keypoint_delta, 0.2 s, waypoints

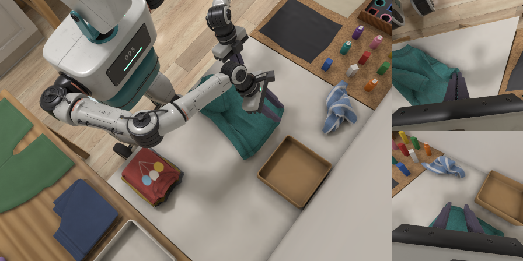R 182 1007 433, 59 79 -16, -27 0 -96, 40. L 68 1036 616, 29 93 -24, 68 -3 73, 3. Base. Camera 1065, -9 93 35, 100 10 0

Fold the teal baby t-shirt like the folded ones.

R525500527500499505503500504 L500500501497500496503500502 B500500500
